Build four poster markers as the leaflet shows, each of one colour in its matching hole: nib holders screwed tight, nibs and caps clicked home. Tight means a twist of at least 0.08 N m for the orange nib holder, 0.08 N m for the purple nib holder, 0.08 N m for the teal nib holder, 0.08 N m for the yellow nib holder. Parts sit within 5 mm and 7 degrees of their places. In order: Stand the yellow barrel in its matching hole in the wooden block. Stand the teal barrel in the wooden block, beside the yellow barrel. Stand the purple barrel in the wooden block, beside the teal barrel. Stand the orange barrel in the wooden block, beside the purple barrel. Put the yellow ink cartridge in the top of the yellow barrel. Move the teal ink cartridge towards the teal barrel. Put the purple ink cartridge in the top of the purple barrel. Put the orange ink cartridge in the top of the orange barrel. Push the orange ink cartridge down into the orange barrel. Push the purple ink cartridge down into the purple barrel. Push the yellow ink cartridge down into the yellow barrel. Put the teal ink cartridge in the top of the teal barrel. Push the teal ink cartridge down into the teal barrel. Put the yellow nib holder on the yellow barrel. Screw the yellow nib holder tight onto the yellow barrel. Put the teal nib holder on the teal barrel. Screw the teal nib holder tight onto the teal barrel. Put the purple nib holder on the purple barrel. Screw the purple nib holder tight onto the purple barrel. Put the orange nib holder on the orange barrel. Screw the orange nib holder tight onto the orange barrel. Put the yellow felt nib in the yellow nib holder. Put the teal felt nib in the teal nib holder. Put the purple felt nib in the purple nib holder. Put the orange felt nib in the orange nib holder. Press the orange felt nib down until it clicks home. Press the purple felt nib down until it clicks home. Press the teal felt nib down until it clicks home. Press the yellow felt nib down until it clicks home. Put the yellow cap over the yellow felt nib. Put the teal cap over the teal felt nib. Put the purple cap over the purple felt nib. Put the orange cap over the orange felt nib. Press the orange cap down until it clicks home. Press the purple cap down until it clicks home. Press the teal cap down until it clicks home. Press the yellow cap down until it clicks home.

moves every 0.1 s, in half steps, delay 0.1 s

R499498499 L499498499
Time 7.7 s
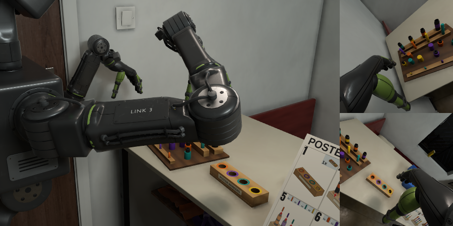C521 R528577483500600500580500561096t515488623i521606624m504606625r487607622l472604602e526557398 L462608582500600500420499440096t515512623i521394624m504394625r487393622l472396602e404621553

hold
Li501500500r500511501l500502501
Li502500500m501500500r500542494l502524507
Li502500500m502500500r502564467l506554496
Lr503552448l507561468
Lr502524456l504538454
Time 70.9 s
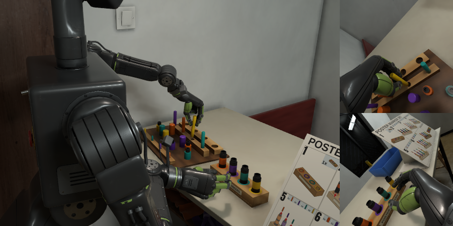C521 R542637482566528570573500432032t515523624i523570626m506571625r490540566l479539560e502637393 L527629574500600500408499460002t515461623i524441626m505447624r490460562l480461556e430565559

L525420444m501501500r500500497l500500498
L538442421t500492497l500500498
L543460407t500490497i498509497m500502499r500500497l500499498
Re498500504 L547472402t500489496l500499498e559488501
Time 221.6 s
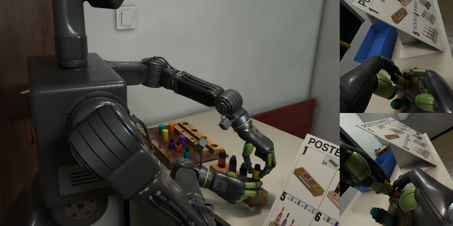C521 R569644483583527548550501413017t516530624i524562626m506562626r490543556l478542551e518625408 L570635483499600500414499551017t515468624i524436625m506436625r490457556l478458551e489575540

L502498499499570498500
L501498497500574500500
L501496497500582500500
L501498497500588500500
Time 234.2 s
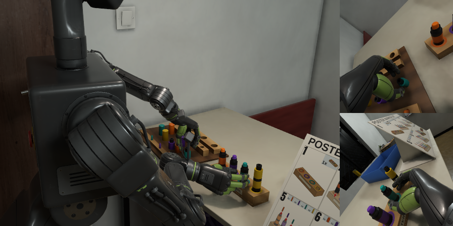C521 R559643494580527554555501417033t515522624i523570625m507571625r490540566l479539559e513624416 L520648546499600500415499447036t515479624i523427626m506427625r490460566l478460559e432573558

L499520498
L498520497t500495500i500506500m500504501
L498514497
L499508498t500495500i500506500m501504500
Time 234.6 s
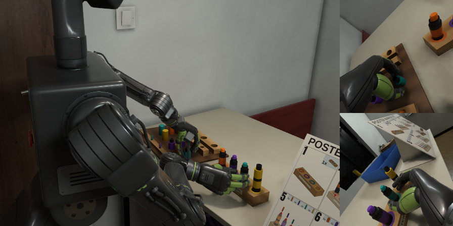C521 R559643494580527554555501417033t515522624i523570625m507571625r490540566l479539559e513624416 L520652546499600500415499447029t515475624i523432626m506430626r490460566l478460559e433575558

Lt500496500i500506500m501505500
Lt500496500i500506500m500505500
Lt500496500i500506500m500505500
Lt500501500i500501500m500506500
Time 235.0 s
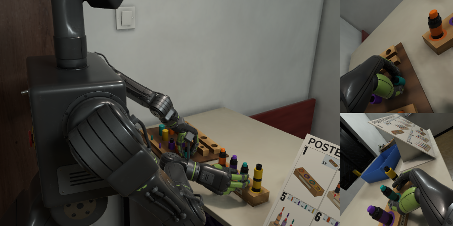C521 R559643494580527554555501417033t515522624i523570625m507571625r490540566l479539559e513624416 L520653546499600500415499447021t515472625i524437626m506435626r490460566l478460559e433575558

Lm500505500
Lt501498499i500503499m500501499
L501494497t501489498i500506499m500501499r500500499
R508500502500496500500 L501478497500494500500t501484496i499508498m500503498r500500497l501500497
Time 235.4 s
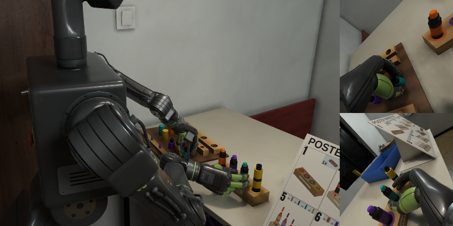C521 R559643494580527554555501417033t515522624i523570625m507571625r490540566l479539559e513624416 L520653546499600500415499447020t515473624i524438626m507438625r490460566l478460559e433575558

R516502506500494500500 L504456492497488499500m499505498
R516502506 L514438478496478498500i498509497r500500497
R509500503 L527428465496470498500m500506498r500500497l501499498
R503498501 L539430451494464499500t502486496i498510497m500507497l501499498
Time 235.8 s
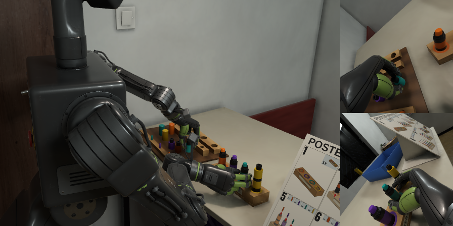C521 R562644496578527556558501418033t515522624i523570625m507571625r490540566l479539559e514624416 L523641543500600498424499435018t514471624i524438626m506438625r490460562l479460556e436574558

Rt500505500i500497500m500495500 L547438441492462498500t502484496r500500497l500500498e584504496
L553448435493462497500t502482495i498511497m500508497r500499497l500500498e597506490
Ri500497500m500495500 L556454433494464499500i498511496l500500498e607506480
R499498498t500504500i500497501m500495500 L556462430494464499500r500499497l500499498e611508471
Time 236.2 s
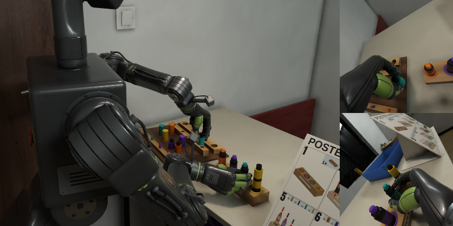C521 R562644496578528556558501418025t515527624i523568625m507566625r490540566l479539559e514624416 L535630530503600493445496417017t514471624i524439626m507438625r490459559l479460553e457575556

Rt500504500i500497500m500495500 L558468429494464499500r500499498l500499498e611508461
Rt500504500i500496500m500494500 L559472426493462497500e607510451
Rt500499500i500495500m500500499 L559476426493462497500e603502445
L560484425493464497500r500499499e600486437
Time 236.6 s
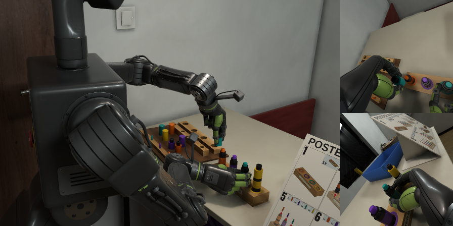C521 R562644496578528556558501418021t515528625i524564625m507563626r490540566l479539559e514624416 L548624514507599490470492405017t514471624i524439626m507438625r490458557l478459552e480576546

Rt500502500i500499500m500498499 L560488425494464499500e595466433
Rt501515496i499496498m499492497r500500499l500500499 L557496427494466499500e587460429
Rt502526491i499491496m499487495r500500497l500500497 L550506435496468498500e569468434
Rt503533487i498486495m499483493 L534518457496478498500e542480455
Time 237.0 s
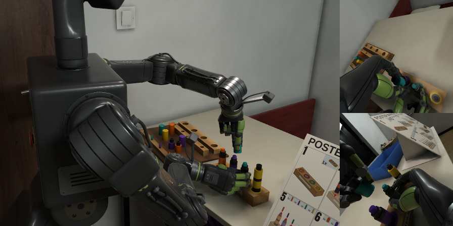C521 R562644496578528556558501418018t515530624i524563625m506563625r490540565l479540558e514624416 L560624499511599489496489401017t514471624i524439626m507438625r490458556l478459551e499569531

Rt503530488i498485495r500500497 L515524480498488497500e519498478
Rr500500497l501501498e506496501 L504518495499494498500
Rt503530488l501501498
Rm498483492r500500497l500501498
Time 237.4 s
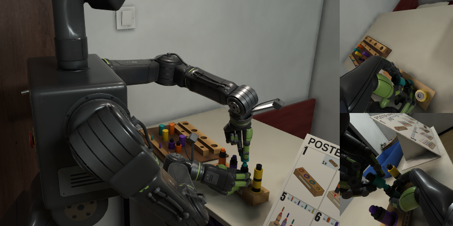C521 R562644496578528556558501418017t515530624i524562625m507562626r490540561l479540555e515623416 L563627497512599488502488401017t514471624i524439626m507438625r490458556l478459551e501569528

hold
Rr500501497l500500498 L498498497
L498504497499500498500
Rr500501498l500501498 L497510499
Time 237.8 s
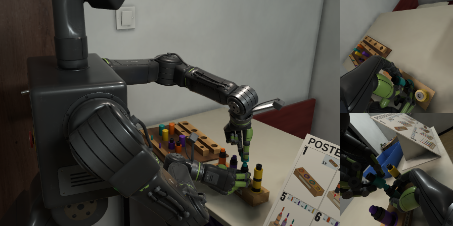C521 R562644496578528556558501418017t515530624i524562625m505562626r490541558l479541553e515623416 L563628497513598488501487401017t514471624i524439626m507438625r490458556l478459551e501569528

L498512501501500497500
L498512501
Rr499501499l500500499 L499510498
L501508497
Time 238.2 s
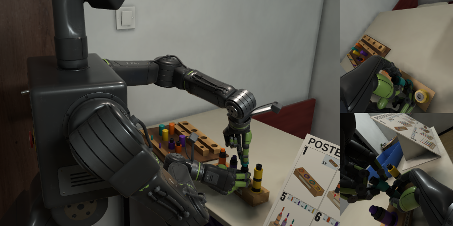C521 R562644496578528556558501418017t515530624i524562625m505562626r490542557l478542552e515623416 L563631497514598488501487401017t514471624i524439626m507438625r490458556l478459551e501571528

L501504494
L501500494
L503498493506500505500t503482494m499507497r499499499
L504498492512500514500
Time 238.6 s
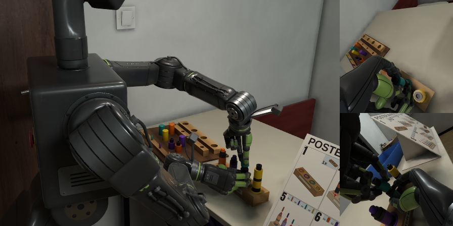C521 R562644496578528556558501418017t515530624i524562625m505562626r490542556l478541551e515623416 L563632497512599489502489401017t514471624i524439626m507438625r490457556l478459551e502572527

L506500491515500519500
L503500493516500516500
L499500496511500509500
hold
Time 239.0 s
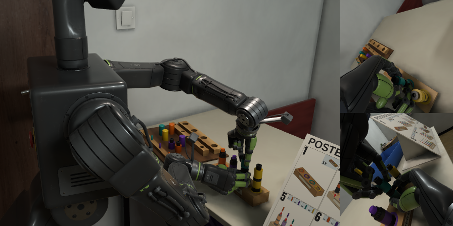C521 R562644496578528556558501418017t515530624i524562625m505562626r490542556l478541551e514623416 L564633496501600499502499400017t515471624i524439626m506438625r489457556l478459551e507571520

L499498498
hold
hold
hold
L499498498
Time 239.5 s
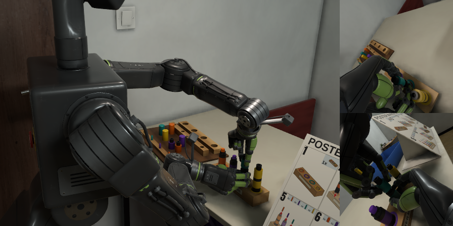C521 R562644496578528556558501418017t515530624i524562625m505562626r490542556l478541551e515623416 L564633496501600500502500400017t515471624i524439626m506438625r489457556l478459551e507571519

L499498498500524500500
L499498498500566500500e474478544
L500500500498596501500
L497500499498606501500
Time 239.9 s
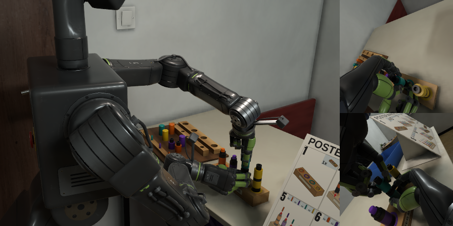C521 R562644496578528556558501418017t515530624i524562625m505562626r490542556l478541551e515623416 L564633496500600498461499408017t515471624i524439626m506439625r489457556l478459551e502568527

L497498499499608498500e441484569
L499498498499608498500
L501500497500606500500e441484555
L501500497500604500500
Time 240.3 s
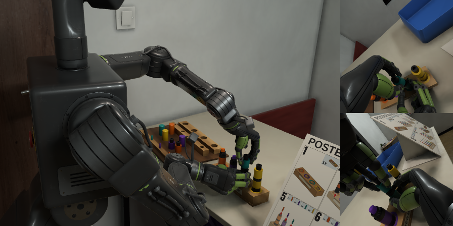C521 R562644496578528555558501418017t515530624i524562625m505562626r490542556l478541551e515623416 L564633496499600498407498463017t515471624i524439626m506439625r489457556l478459551e489564541

Rt502529488m500483491r500501499e500498500 L498500497500596500500t501482495m500506498e460478530
L499500498498580501500
L499498498498568501500
L501500497499564498500
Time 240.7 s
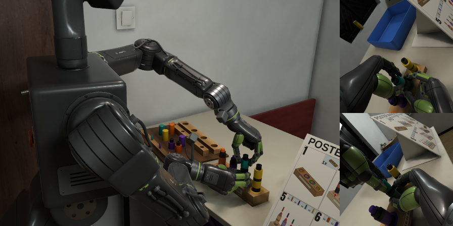C521 R562644496578528556558501418017t515530624i524562625m507562625r490543556l478541551e515623416 L564633496497600498403497524017t515471624i524439626m506438625r489457556l478459551e483560546

L502500499499562498500
L500498500500560500500
L501498497502562499500e504552495
L499498496502570499500e514576485
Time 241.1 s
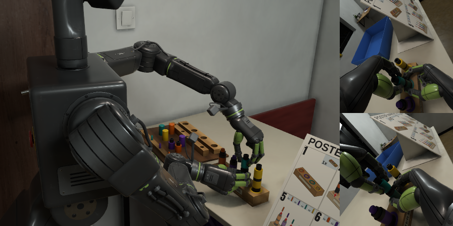C521 R562644496578528555558501418017t515530624i524562625m507562625r490543556l478541551e514623417 L564633496497600499423498564017t514471624i524439626m506439625r489457556l478459551e483566546

L498500497500580500500e522580473
L498500497500590500500
L499500498500598500500
L501500497500604500500
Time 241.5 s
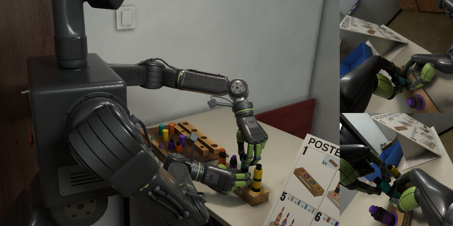C521 R562644496578528556558501418017t515530624i524562625m507562625r490543556l478541551e515623416 L564633496497600500477500597017t515471624i524439626m506439625r489457556l478459551e491578537

L499500496502608499500
L497500495503600501500t501487497i499508498m500504499e582480396
L498498497503564501500t500496499i500502499m500501499
Lt500501500i500499500m500499500
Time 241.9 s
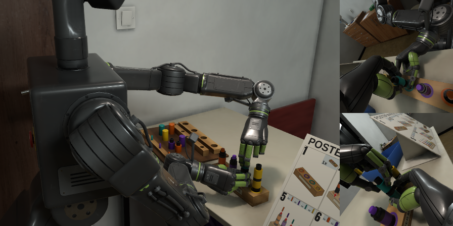C521 R562644495578528556558501418017t515530624i524562625m507562625r490543556l478541551e515623416 L564633496498600500541501591018t515472625i524439626m506438625r489457556l478459551e506575519

L498498501503498501500t500503500i499497500m500496500
L498498501503478501500t500505500i499494500m500494500r500500501
L498498501502442499500t500506499i500491499m500493500r500501502l500501504
L499498503501408497500t500503499i500494499r500502506l500501503e423510596
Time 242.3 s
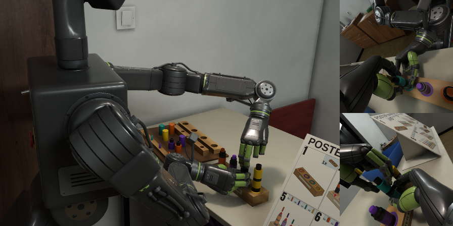C521 R562644496578528556558501418017t515530624i524562625m507562625r490543556l478541551e515623417 L564633496498600501524500597029t515476624i523433625m506433625r490457557l478459552e502576525

L495498503499392496500t500501500i500497500r500501504l501502506
L496496501499392496500t500499500r501503504l501501504e418492582
L496496498499404498500i500501500r501502504l500500503e434476559
L498496497499416498500t500499500l500500502
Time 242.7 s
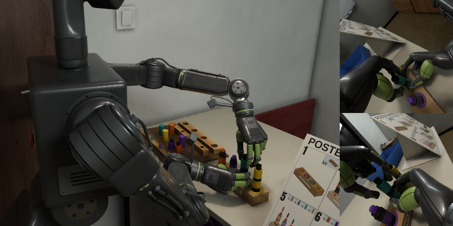C521 R562644496578527556558501418017t515530624i524562625m507562625r490543556l478541551e515623416 L564633497499600500450499587032t515477624i523430625m506430625r490461563l478461558e485574543

L499496496500424500500r500500502e468462527
L497498495500430500500r499499502l501501501
L497498495500432500500e490478510
L497498495500432500500e487518506
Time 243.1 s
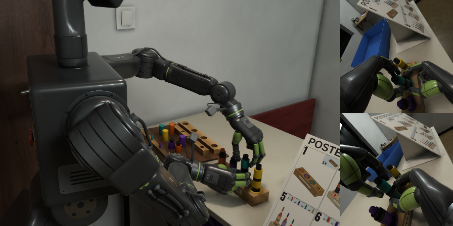C521 R562644496578527556558501418017t515530624i524562625m507562625r490543556l478541551e514623416 L563633496499600500413499549031t515477624i523430625m506430625r490460565l479461559e481568547

L498498497500426500500e493552497
L501496497499416498500e503570486
L501498497500406500500e520568472
L501498497502398499500
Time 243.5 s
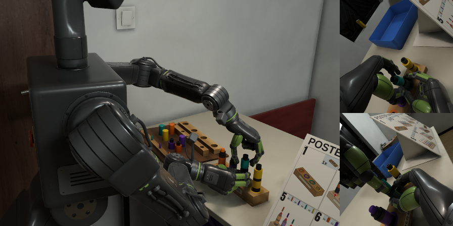C521 R562644496578528556558501418017t515530624i524562625m507562625r490543556l478541551e515623416 L563633496498600499400498491031t515477624i523430625m506430625r490460566l479461559e481580544

L502498496502392499500t500496500i500504500m500505500
L501498494502390499500
L499498496501414502500t500496500e557514442
L498498497501456502500t500496500i500504500m500505500
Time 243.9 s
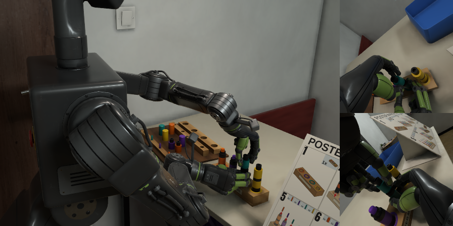C521 R562644496578528556558501418017t515530624i524562625m507562625r490543556l478541551e515623416 L564633495500600499432499427024t515473624i523434625m506434625r490460566l479461559e493586533

Lm501500500
Lt500496500i500504500m500499500
Lt500501500i500502500
Lt500495499m500505499
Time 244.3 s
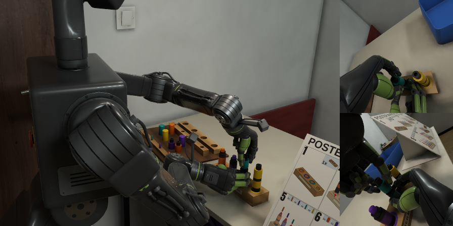C521 R562644496578528556558501418017t515530624i524562625m507562625r490543556l478541551e515623417 L563633496500600499436499423021t515471624i524436625m506434625r490460566l479461559e494586532

Lt501490497i499505498m500508498r500500497l500500498
L499500496t501493498i499503499m500505499l501500497
Lt500492498i499503499m500505498
Rt504530489 Lt501490498i500504499m500506498r500500497l501499497
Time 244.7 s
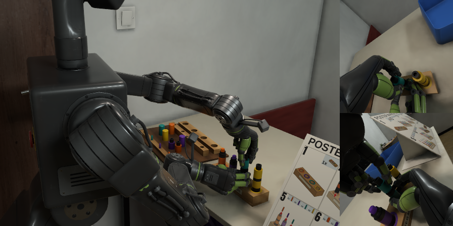C521 R562644496578528556558501418017t515530624i524562625m507562625r490543556l478541551e515623416 L564633496500600500436500423019t515470624i523437625m506436625r490460563l479461557e494586531

Lt501489497
Lr500500497l500500498
L498500497500508500500t501487496i499506498m499508497r500499497l500500498
L498500497500546500500t501486496l500499498
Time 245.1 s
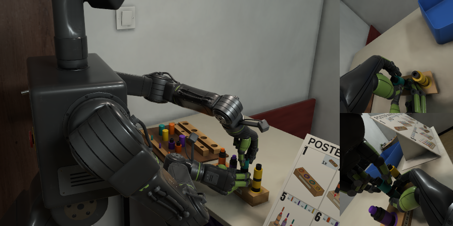C521 R562644496578528556558501418017t515530624i524562625m507562625r490543556l478541551e515623416 L564633495500600500434499425018t516469624i524437625m507435625r490460560l479461554e494586532

L499500498501586502500t501485496i498507498m499509497r500499498l500499498
L497500499500606500500r500499498l500499498e438476562
L497500499500610500500
L496500498500600500500r500499499l500499499e455470540
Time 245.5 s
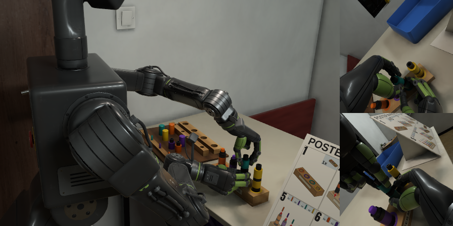C521 R562644496578528556558501418017t516530625i524562625m507562625r490543556l478541551e515623416 L563633495498600500401498485017t516469624i523438625m506436625r490459557l478459552e483582543

L496500498499590498500
L499500498497582499500
L500500500498578501500t500486495r500499499
L500500500500576500500
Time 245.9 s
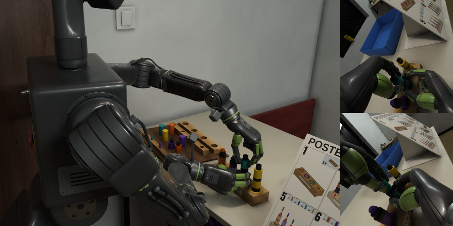C521 R562644496578528556558501418017t516529625i524562625m507561625r490543556l478541551e515623416 L563633496498600500411498546017t516469624i523438625m506436625r490458557l478458551e479577547

L499500498499576498500
L499500498499580498500e527512479
L499500498500586500500e544504468
L502500499500594500500
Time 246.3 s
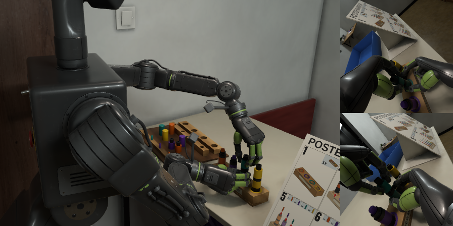C521 R562644496578528555558501418017t516530625i524562625m507561625r490543556l478541551e515623416 L563633496499600500452500588017t516469624i523438625m506436625r490458556l478458551e485579543

L502500499500604500500
L501500497500610500500
L499500498503610501500t499487496i500505498m500507497
L498498497501580502500t499494499i500502500m500503499
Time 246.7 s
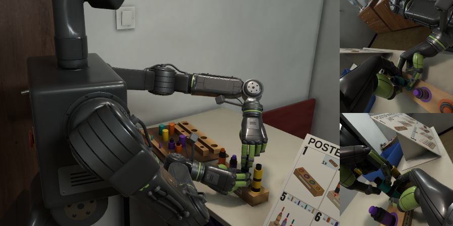C521 R563644496579528555557501418017t516530625i524562625m507561625r490543556l478541551e515623416 L564633496500600499528501596017t516469624i523438625m506436625r490458556l478458551e502578525

Rt502530488 L497498495501540502500t500501500i500499500m500499500
L496498498503508501500t500502500i499497500m500497500
L496498501503488501500t500504500i499495500m500495500e493496512
L498498501500456500500i500496500
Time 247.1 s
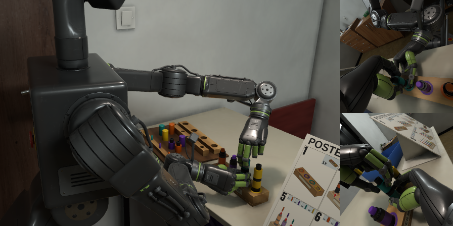C521 R562644496578528556558501418017t516530625i524562625m507561625r490543556l478541551e515623416 L564633496499600500540501592023t517473624i523435625m506434625r490458556l478458551e505577521

L502498499502418499500
L500498500500396500500m500498500r500500501l500500501e419512591
L497496499500392500500t499501500i500498500r500500503
L495496496500400500500r500501504l501502505
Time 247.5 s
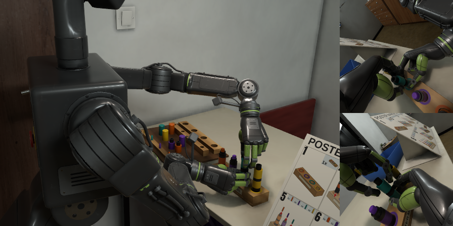C521 R562644496578528556558501418017t515530625i524562625m507562625r490543556l478541551e514623416 L564634497499600500473499596028t516475624i523432625m506430625r490458557l478458552e490579538

L497498495499410498500t499501500r500502507l500501503
L498498497499416498500t499501500m501500500l501502505e459476535
L497496495499422498500r499500503l501501504e468484524
L497496495500424500500r500500502l501501504e475514512
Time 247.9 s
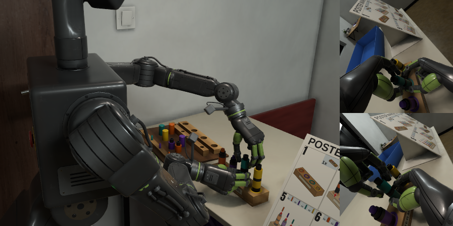C521 R562644496578528556558501418017t515530625i524562625m507561625r490543556l478541551e515623416 L563634496499600500422499562030t515475624i523431625m506430625r490460564l479461557e480576546

L497498495498422501500r500500502l500500502e483544500
L498500497500414500500e494566485
L501496497502408499500e509574470
L502496499502400499500
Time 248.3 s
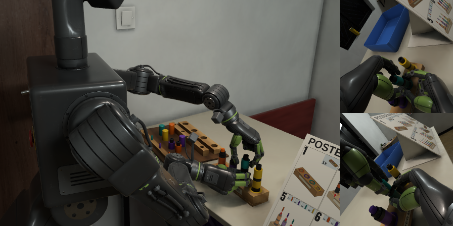C521 R562644496578528556558501418017t515530625i524562625m507562625r490543556l478541551e515623416 L563634496499600500400499505030t515476624i523431625m507430625r490460566l479461559e478588544

L501498497500392500500t500498500i501502500m500504500
L502498496500390500500t500496500i501503500m500505500
L502498496503392501500i500503500m500505500
L499498496503426501500t500496501i500504501m500505500
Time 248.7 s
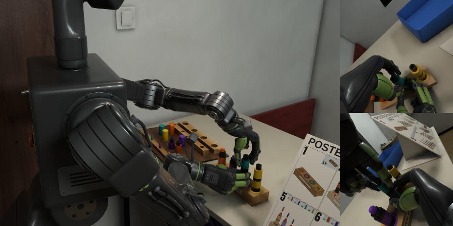C521 R562644496578528556558501418017t515530625i524562625m507562625r490543556l478541551e515623416 L564634496500600499426499433024t515473624i524433625m507434626r490460566l479461559e490595531

L497498495501470502500m500501500
L496498498501494502500t500496500i500505500
Lt500500499i500507499
L499500498501502502500t500496499i500503499m499503499
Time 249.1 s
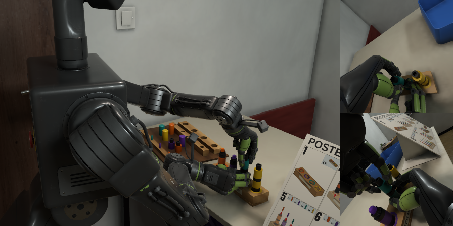C521 R562644496578527556558501418017t515530625i524562625m507562625r490543556l478541551e515623416 L563633495500600500436500423020t515471625i524437626m507434626r490460566l479461559e492596528

L499500498501538502500t501490498i499505499m499507498r500500499l500500499
L499500498501582502500t501485496i498505498m499508497r500500497l501500497e452482557
L497500499500604500500t501485496i498507498m500508497
L494500499500610500500t500484495i499508497m500508497r500500497
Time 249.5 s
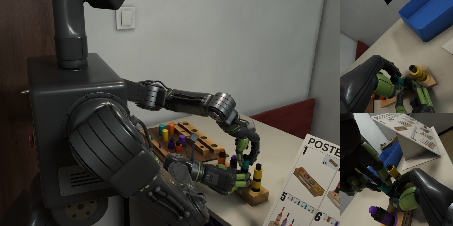C521 R562644496578527556558501418017t515530625i524562625m507561625r490543556l478541551e514623417 L564634495499600500407499462017t516469624i523438626m506435626r490460563l479461557e484593537

L496498498499606498500t500483494i499509497m500509496r500500497l501500498
L499498498497598499500l501500498e470460537
L499498498498590501500r500500497l500500498
L500498500499584498500t499484495l500500498
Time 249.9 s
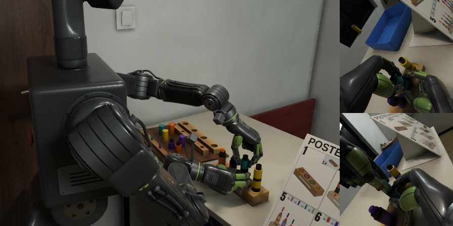C521 R562644496578528556558501418017t515530625i524562625m507562625r490543556l478541551e515623416 L563634495498600500406498533016t516468624i524438625m506435625r490460560l479461555e478586545

L500498500499584498500r500499497l500500498
L500498500499584498500
L501498497499588498500m500509497l500499498
L501498497500592500500r499499498
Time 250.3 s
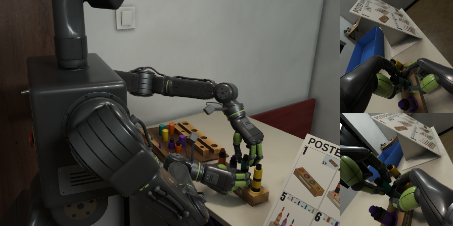C521 R562644496578528555558501418017t515530625i524562625m507562625r490543556l478541551e515623416 L563634496499600500443500582016t516468624i524439625m506435625r490459558l479461552e482586542

L501498497500600500500
L501498497500608500500
L501498497500610500500r500498499l500499499e592466411
L501498497500602500500t499488497i499505499m500506498r500499499l500499500
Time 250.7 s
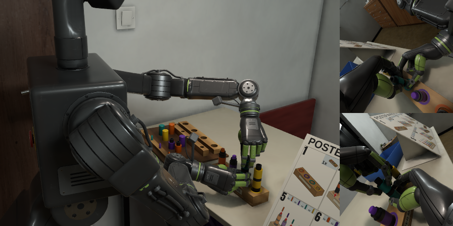C521 R563644496579528555557501418017t516530625i524562625m507561625r490543556l478541551e515623416 L564634496499600499516501599016t516469624i524439625m506435625r490458556l478460551e499582528

L499496496502566499500t500497499i500502499m500502499r500501500
Lt500501500i500499500m500499500l500501501
L497498499503498501500t500503500i500496500m500496500r500501500
Rt501530488 L497498499501478502500t499505500i500493500m500494500r500500501
